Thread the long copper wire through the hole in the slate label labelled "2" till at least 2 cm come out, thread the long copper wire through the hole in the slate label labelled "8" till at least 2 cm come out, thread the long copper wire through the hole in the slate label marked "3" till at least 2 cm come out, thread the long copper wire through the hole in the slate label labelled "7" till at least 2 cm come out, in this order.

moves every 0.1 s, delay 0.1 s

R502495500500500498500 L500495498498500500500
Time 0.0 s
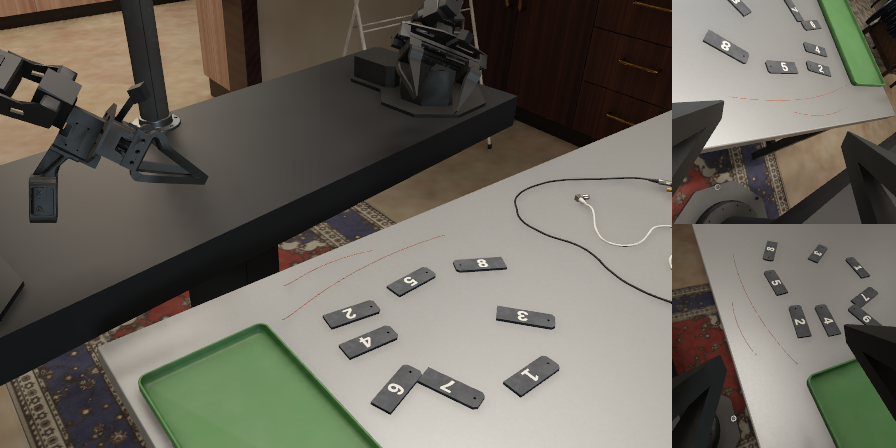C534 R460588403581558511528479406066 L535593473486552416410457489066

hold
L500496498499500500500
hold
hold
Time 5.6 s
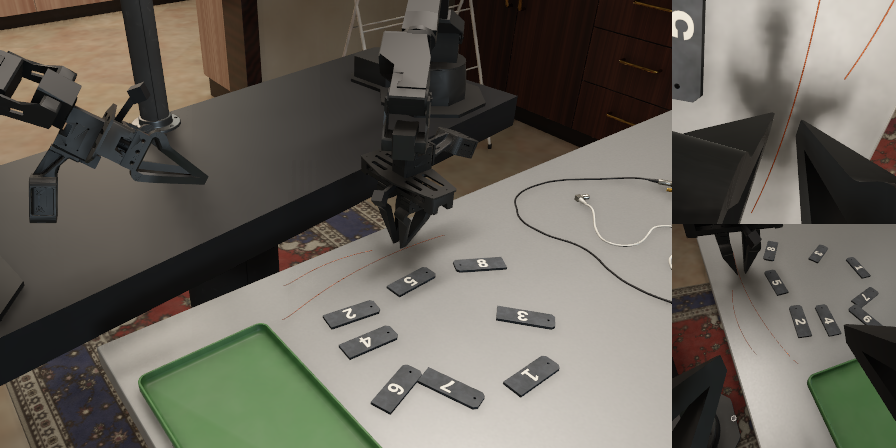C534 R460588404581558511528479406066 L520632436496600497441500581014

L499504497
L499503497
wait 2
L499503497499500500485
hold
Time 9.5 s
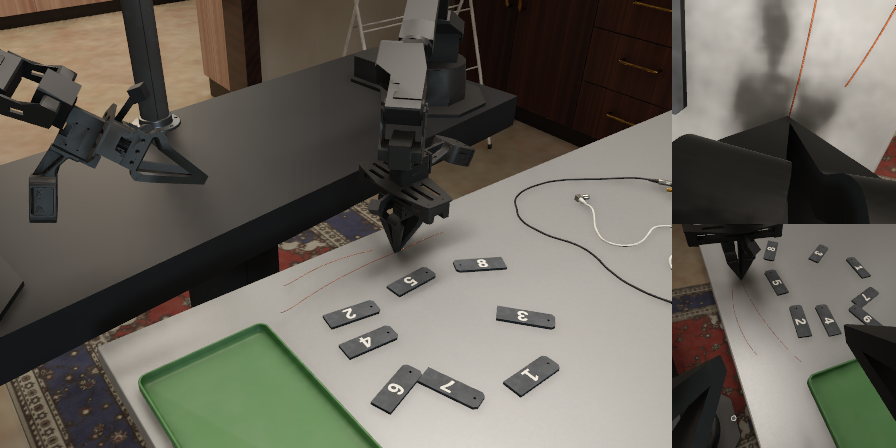C534 R460588404581558511528479406066 L519634436496600498442499581000

L502445487
L502433488493500502500
L504429493493503502500
L507432498494509501500
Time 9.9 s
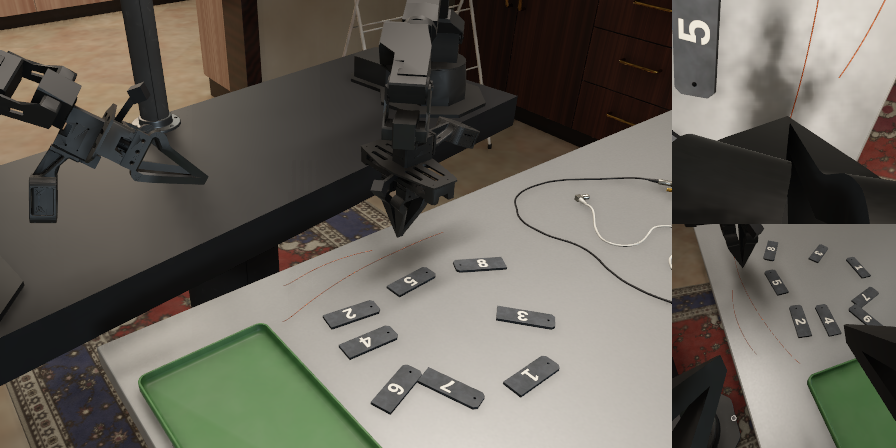C534 R460588404581558511528479406066 L519625435495600497442500581000

L514444500495521500500
L522457499496533499500
L535468491495543498500
L547473482494549498500
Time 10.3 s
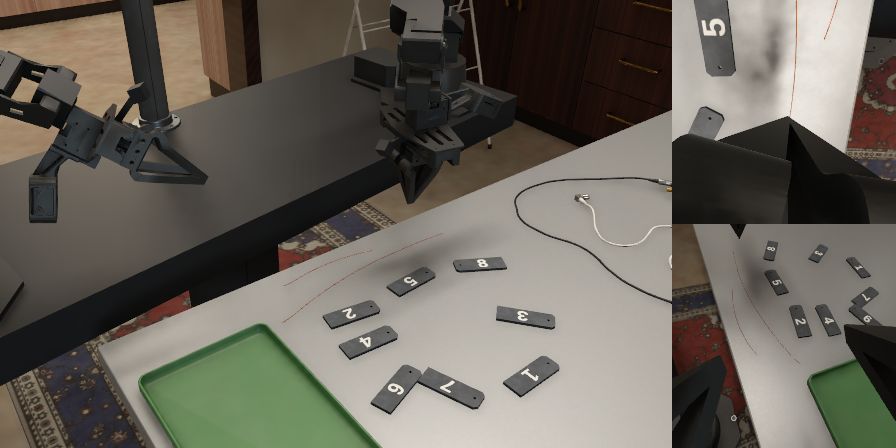C534 R460588404581558511528479406066 L524614437495600498466500594000

L558476474493553498500
L563481473493555498500
L558485480494557497500
L548483491493557496500
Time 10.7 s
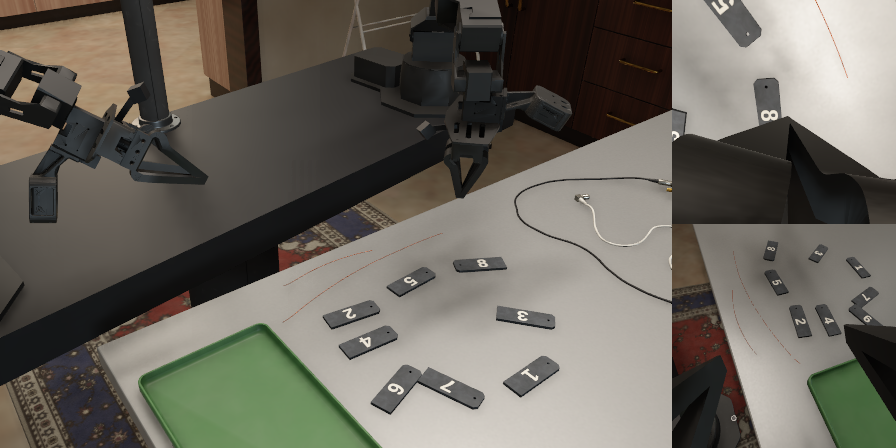C534 R460588404581558511528479406066 L541610430495600496528505596000

L531484504493559496500
L516487517494560496500
L502485533494560496500
L493483544493558497500
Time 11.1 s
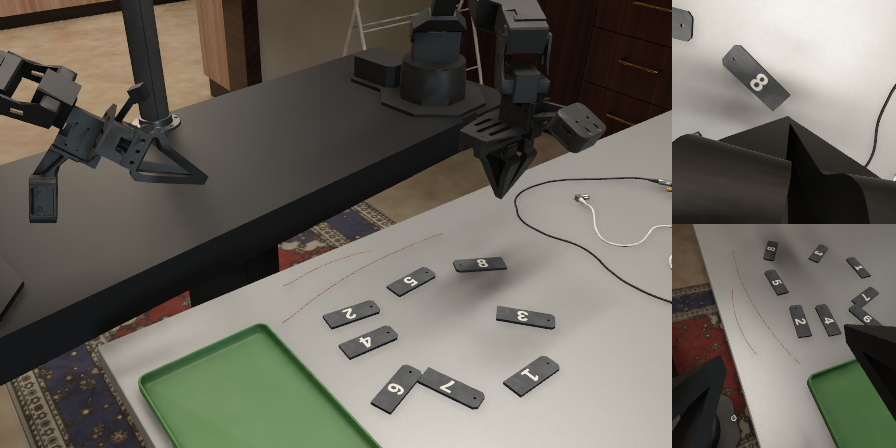C534 R460588404581558511528479406066 L551610433496600496583506555000

L489485550493556497500
L488488551493556497500
L493492544493556496500
L501497534494556497500
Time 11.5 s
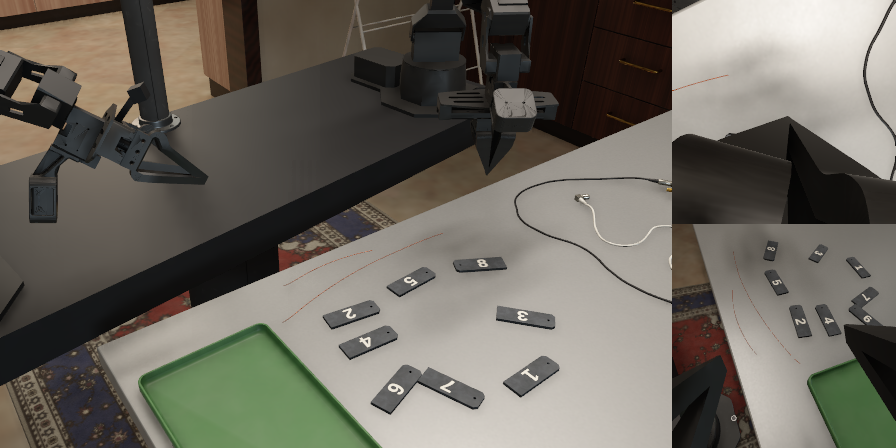C534 R460588404581558511528479406066 L549610449495600495600504492000

L509508524495551498500
L514518515496543499500
L513525507494528501500
R503495500500500499488 L507526500492515503500
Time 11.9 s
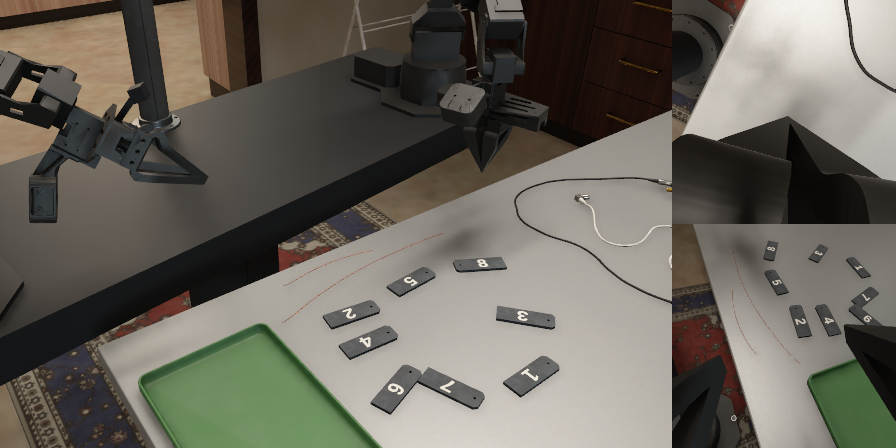C534 R460588404581558511528479406066 L551615457495600495578501438000

R509498499500500501500 L502523496490506507500
R517503499501500504500 L500518494487502510500
R531512500502501508500 L502512494483500514500
R543520500504501511500 L504510496481498517500
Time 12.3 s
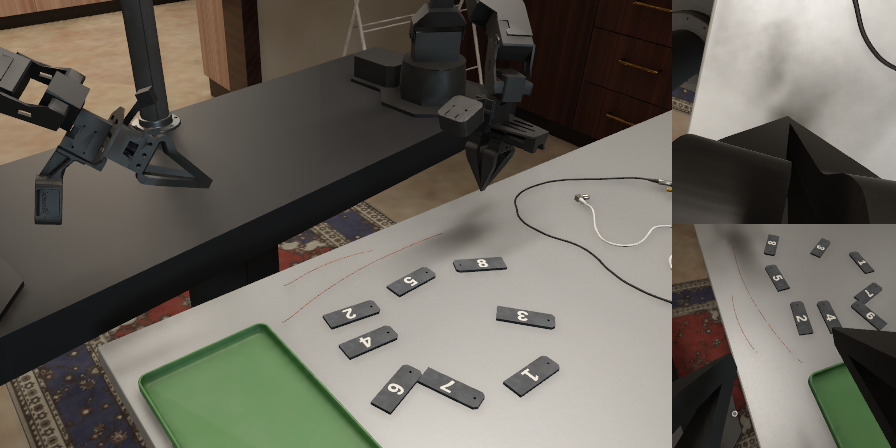C534 R462590404579561512529480407054 L551622456486598486571500430000

R553527500506501513500 L505509499481497520500
R558531498507500513500 L505507501482496522500
R560533496508501512500 L505504500481495522500
R560532496508501510500 L506503500480495522500
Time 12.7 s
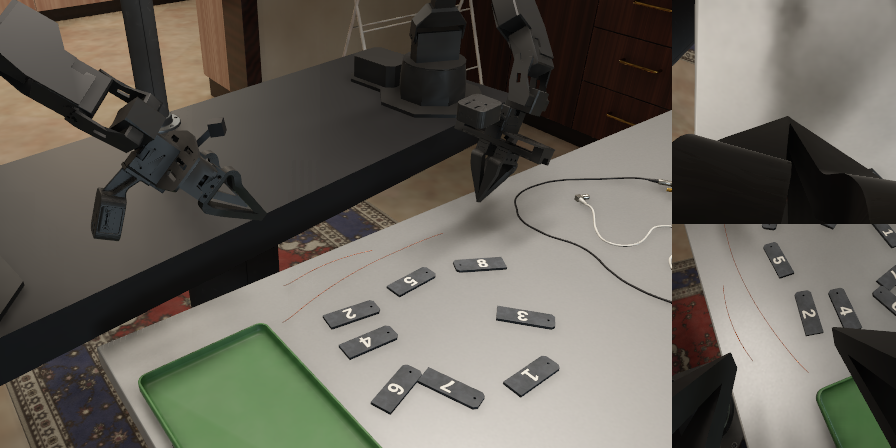C534 R477601404568572515532489406054 L552627457466588468569501428000

R561530496509500508500 L506502498480494521500
R561528497509499506500 L505501498480494521500
R559526497509499504500 L504501498481495520500
R555524498508500503500 L503501499482495518500
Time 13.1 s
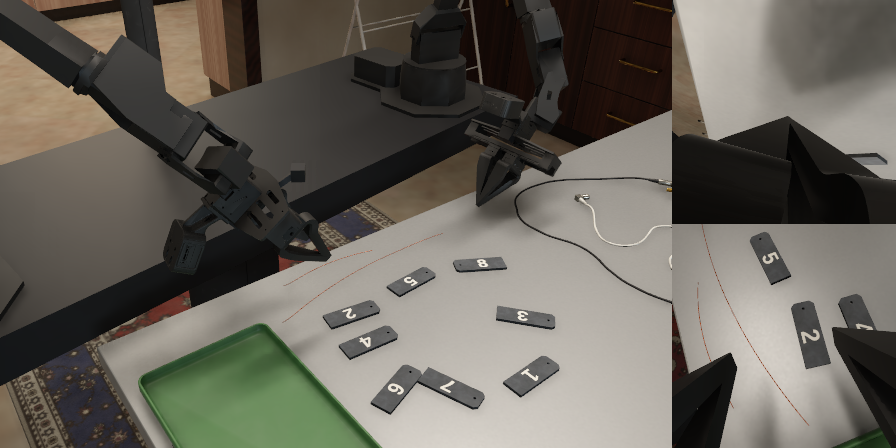C534 R495613403560577522533501406054 L554628457449570450570500429000

R546518499507499501500 L503501499485496515500
R535511500 L502500499489496511500
R523502500
R515496499 L501497499
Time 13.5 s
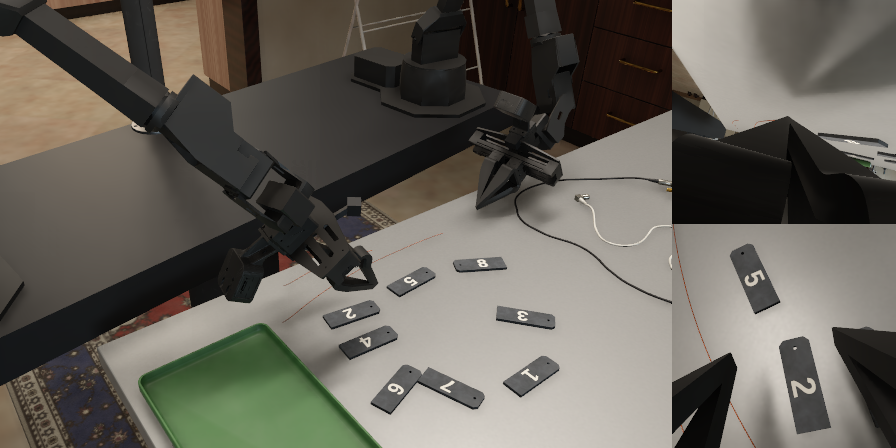C534 R507621402556578528534509406054 L554629457442553438572500431000

L502495497498498501500
L503493496497499500500
hold
hold
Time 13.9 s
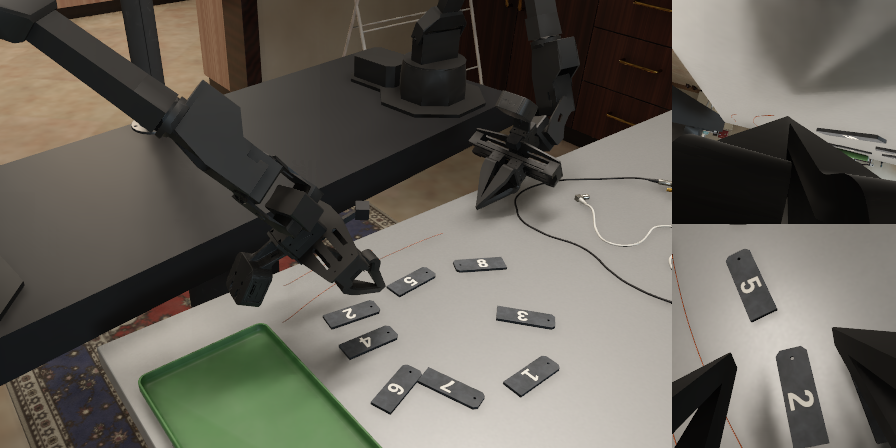C534 R508621402557578528534509406054 L555629457442551437573500432000

R506492499501501498500
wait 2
R499482498500501497500 L500487493501498502540
R491472497499501496500 L497481489504497505540
R478458498499500494500 L492476486513494509540
R469445499499500491500 L488473483521492511525
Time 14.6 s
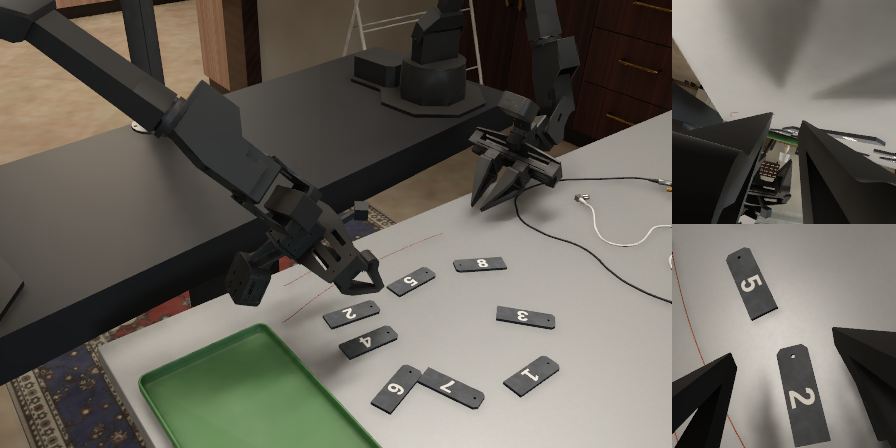C534 R507621402556578528533510406054 L554629457441551438575505434031

R463439499499501490500 L484474483528488512500
R462439500499501490500 L481474484531486511500
R468448500499502491500 L480474484531483509500
R476460499499501492500 L480473483530480507500
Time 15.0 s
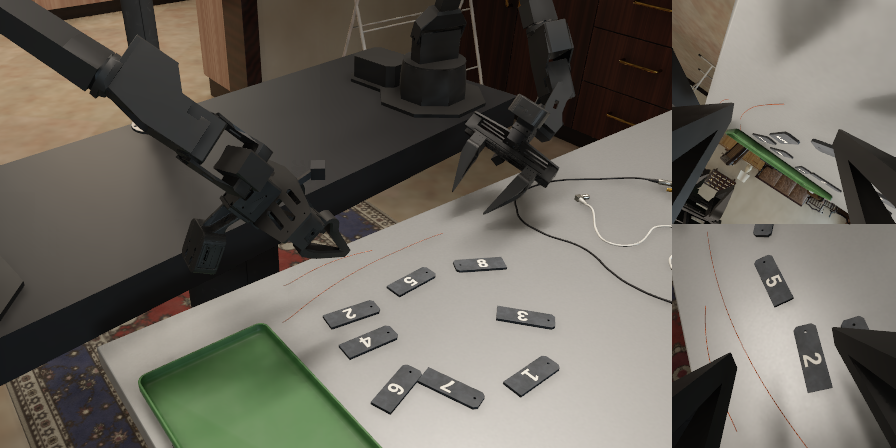C534 R496606403561574528534507406054 L549624453440560448579538452056

R486474499 L480472482529477505500
L481472482527474503500
L480472482524471502500
L480472482522469501500
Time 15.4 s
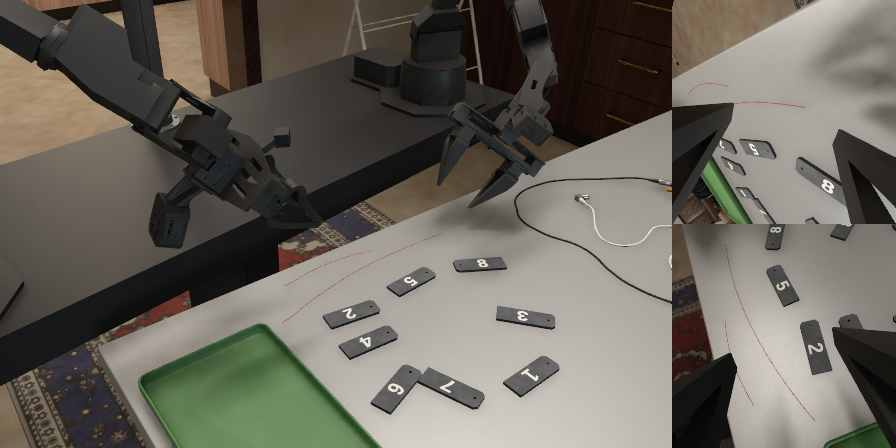C534 R490599403565571527534504406054 L542620450445573459581558495056

L480472481519466501500
L480472481516465501500
L481472481512463502500
L481471481510461503500
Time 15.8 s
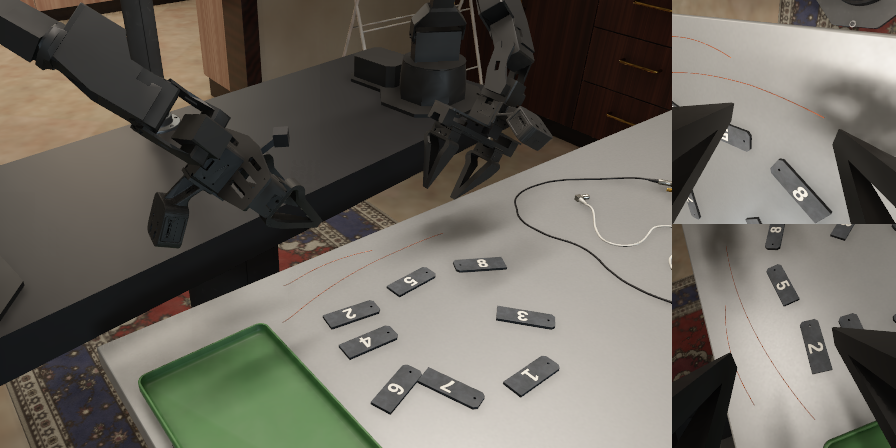C534 R490599403565571527534504406054 L535616447458583464571555545056

L481470481507460504500
L481469480504459505500
L480468480501459507500
L480467480499458509500
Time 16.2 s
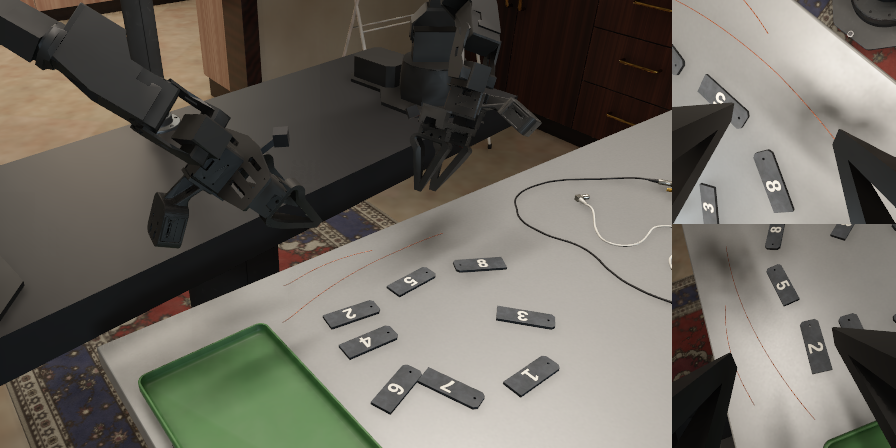C534 R490599403565571527534504406054 L529613443471588462537547580056

L480467481497459510500
L481467482495461511500
L484469485493469510500
L488472487493479508500
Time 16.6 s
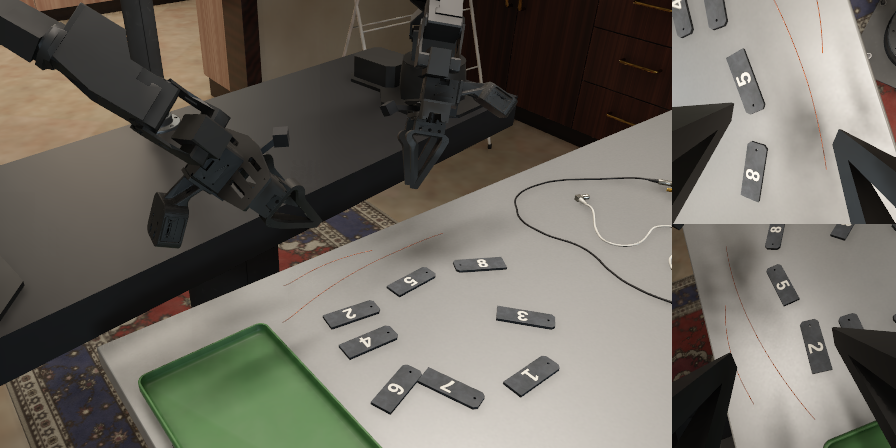C534 R490599403565571527534504406054 L523609439483588455488544589056

L493475490493489504500
L496477491494495502500
hold
L497479493494500501500
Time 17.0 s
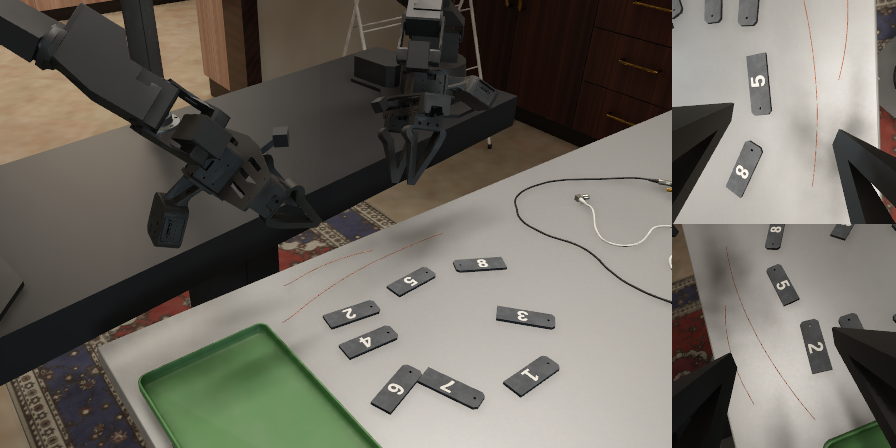C534 R490599403565571527534504406054 L521607438487586451468543584056

hold
hold
L497488495500498502460
L497497495505495503460
L496510494515490503467
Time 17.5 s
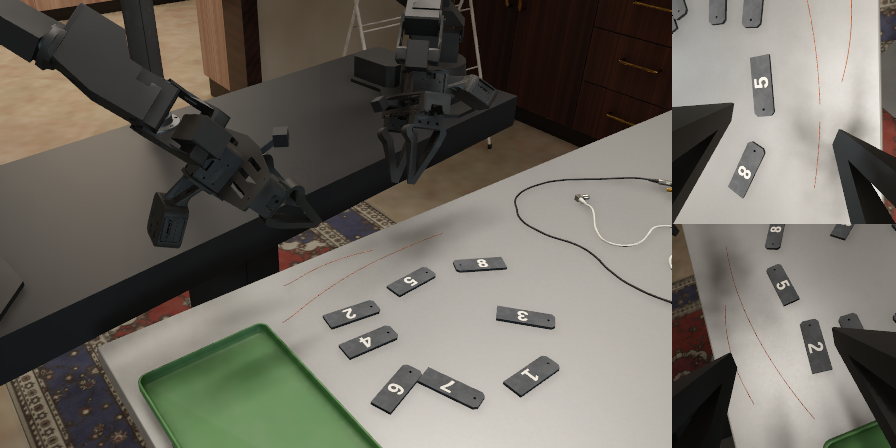C534 R490599403565571527534504406054 L521607437487586450467544584047

L495525494523487503500
L495534493529484502500
L494537492530484501500
L495536492526485500500
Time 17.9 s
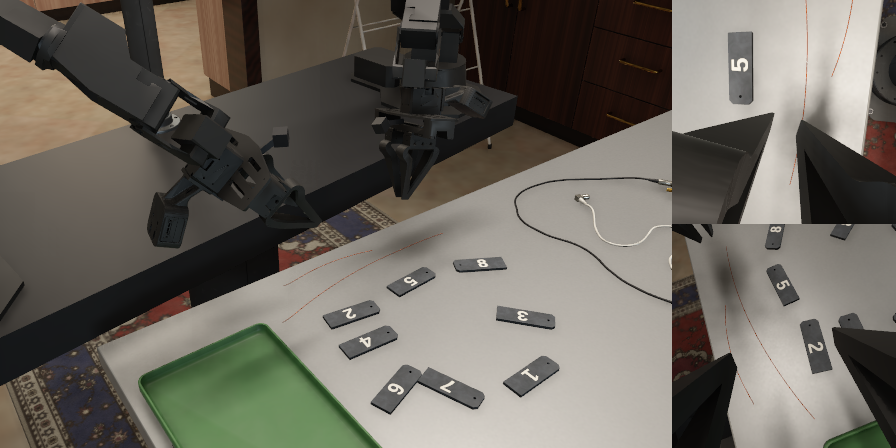C534 R490599403565571527534504406054 L520614436490595469454523586014

L496533492520488499500
L497528494512492499500
L498523496506496499500
L499516496502499500500
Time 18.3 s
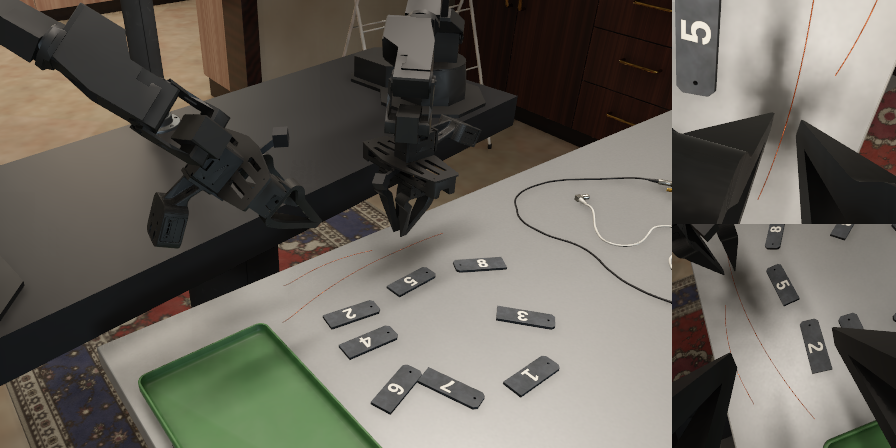C534 R490599403565571527534504406054 L519627436494600494441501581014

L499509495
L499504493
L498499493
L498497493
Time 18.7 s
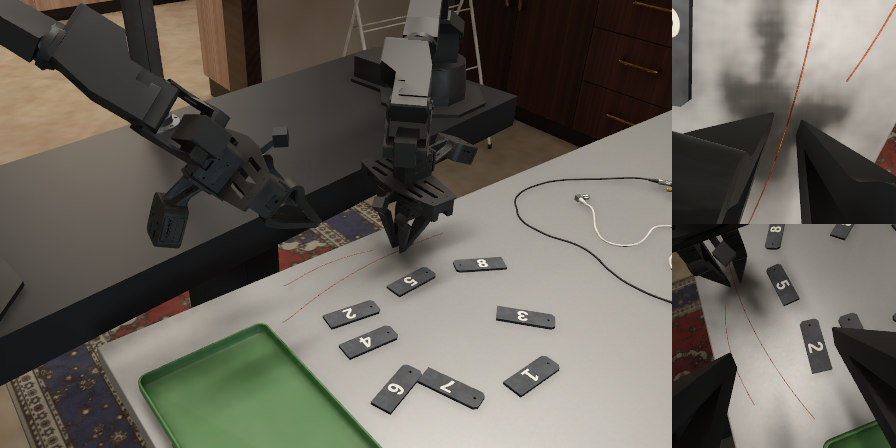C534 R490599403565571527534504406054 L519634436495600498440498580014

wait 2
L498490492497500501500
L498487491496500501500
L498487490
L498489490496500501500
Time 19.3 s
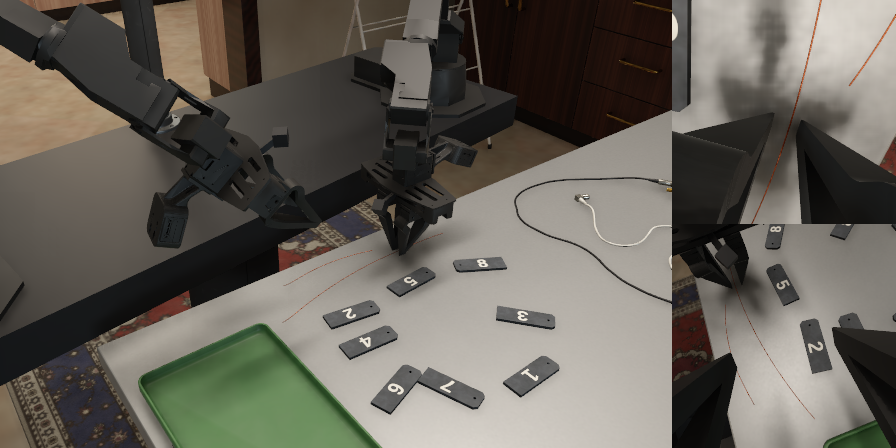C534 R490599403565571527534504406054 L519634436494600498440498580014

L497492490
L497495490
L497496491
L497497492497500500500
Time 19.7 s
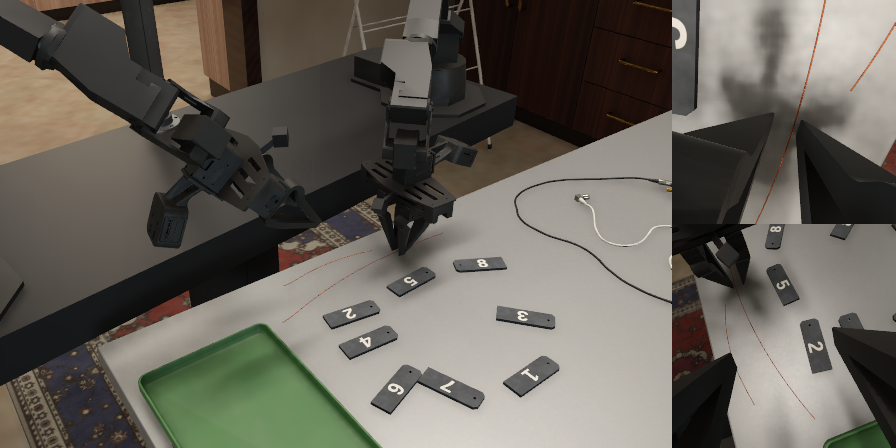C534 R490599403565571527534504406054 L519634435494600497440499580014

hold
hold
L498495493497500500494
hold
L498495493497500500497
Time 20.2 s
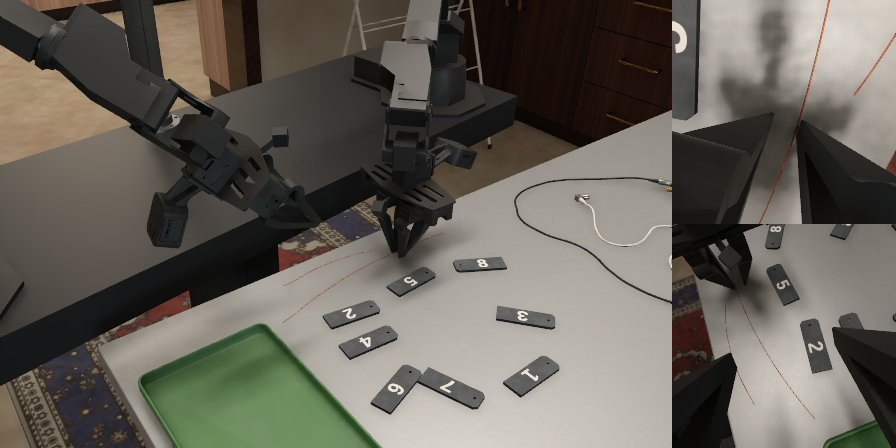C534 R490599403565571527534504406054 L519634435494600497441499580008

hold
L499495493497500501497
hold
hold
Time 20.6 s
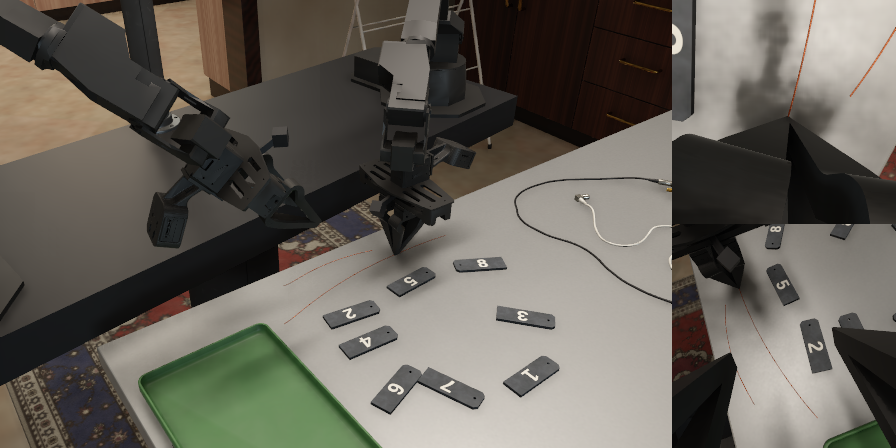C534 R490599403565571527534504406054 L519634435495600497441499580000

L499480490496500501500
L499466488495500501500
L499451490
L500440493
L500432494
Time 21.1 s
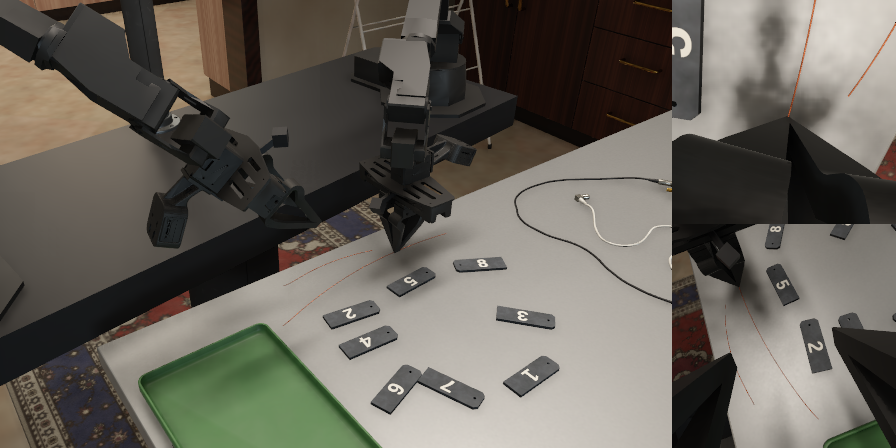C534 R490599403565571527534504406054 L519632434494600497441499581000

L501433495
L501442496495500501500
L501453496
L501463495
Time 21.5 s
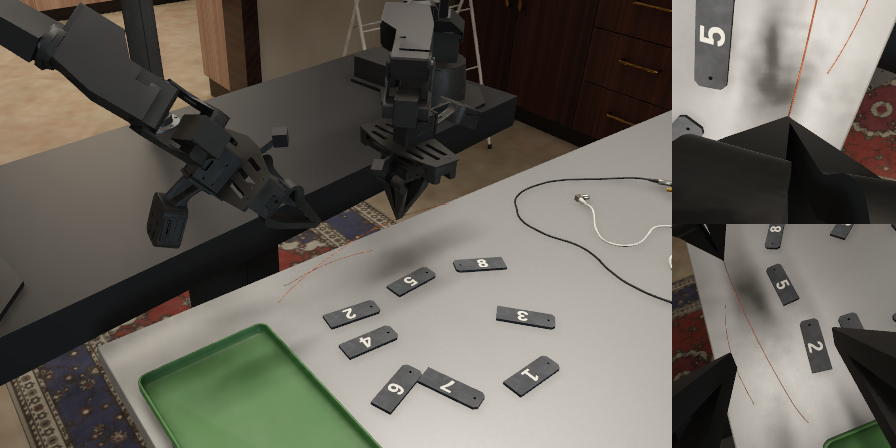C534 R490599403565571527534504406054 L519618435494600497441499581000

hold
L501475494
hold
hold
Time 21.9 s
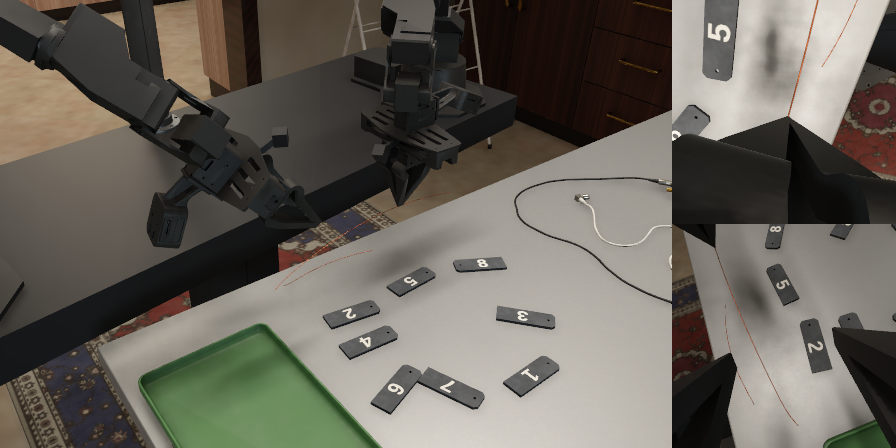C534 R490599403565571527534504406054 L519614435494600497441499581000

hold
hold
hold
hold
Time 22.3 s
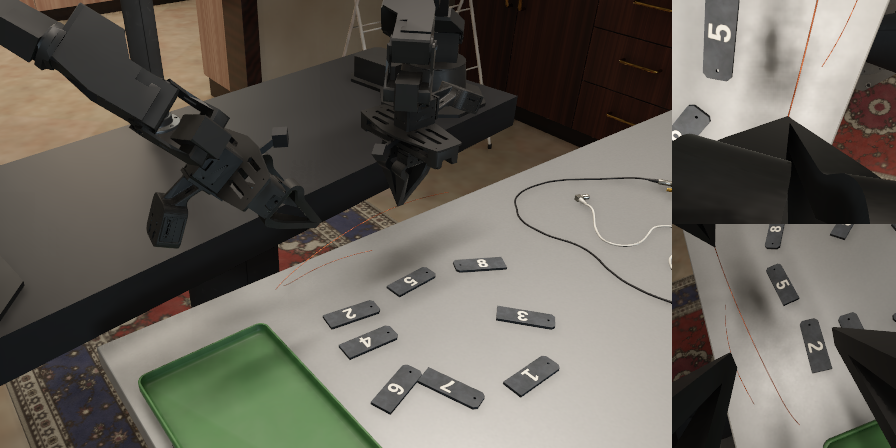C534 R490599403565571527534504406054 L519614435494600497441499581000

hold
hold
hold
hold
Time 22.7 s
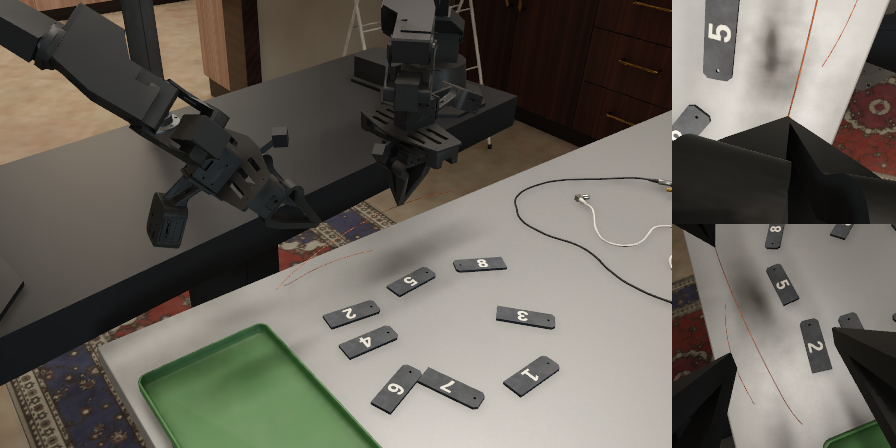C534 R490599403565571527534504406054 L519614435494600497441499581000

hold
hold
L504479498495505501500
L509479500496512500500
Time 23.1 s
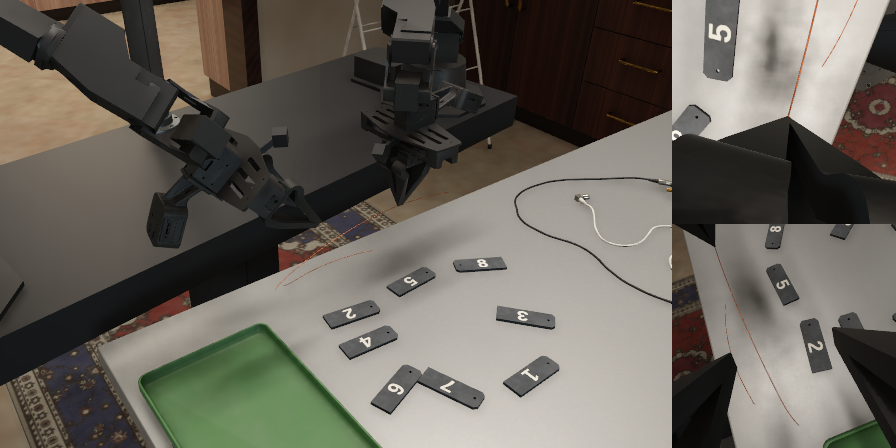C534 R490599403565571527534504406054 L519614435494600497441499581000

L518478500496526500500
L528478497495537499500
L541478490494546499500
L552478482493550499500
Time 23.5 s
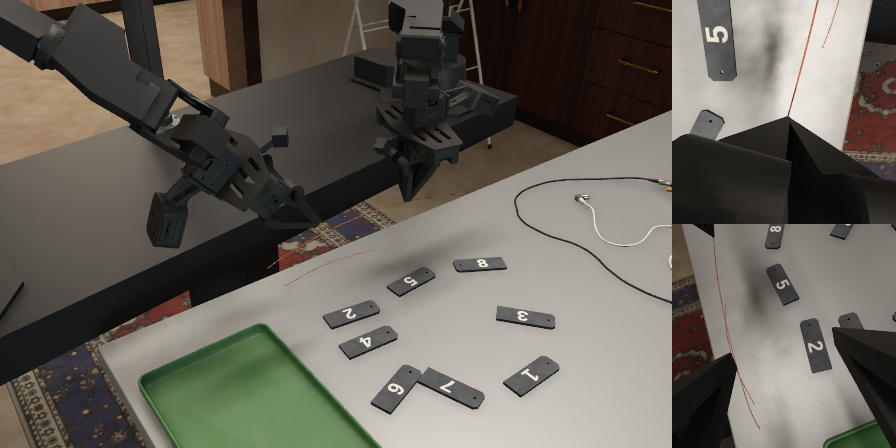C534 R490599403565571527534504406054 L522613436494600498464500593000

L560479477492553498500
L562483477492555498500
L556489486493556497500
L546488496493558497500
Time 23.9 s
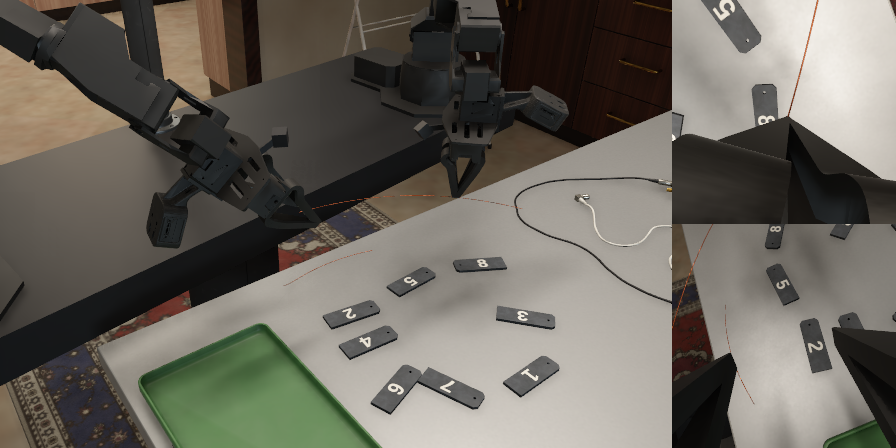C534 R490599403565571527534504406054 L539610431494600496525505597000

L529487509494559497500
L514488521494560496500
L501486534493558497500
L493484543492557497500
